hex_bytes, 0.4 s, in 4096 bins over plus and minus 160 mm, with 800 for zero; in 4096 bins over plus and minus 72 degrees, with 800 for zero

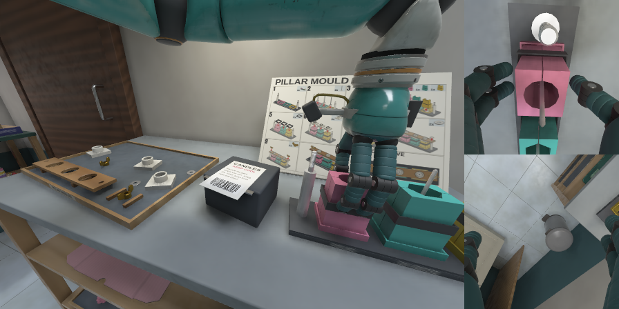R 401 -96 -138, 0 100 0, -42 0 91, 126, tips 0 -75 146, 12 74 147, -12 74 147. L 180 141 206, 0 100 1, 34 -1 94, 60, tips 0 39 146, 12 -38 147, -12 -38 147. Base. Head 40 22. Camera 221, 0 37 93, 100 0 0

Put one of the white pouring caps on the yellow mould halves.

8008008008008008000008008008008008008008008008008A880B4F580180A82B8428008008008008008008007FD7F0800800800800800
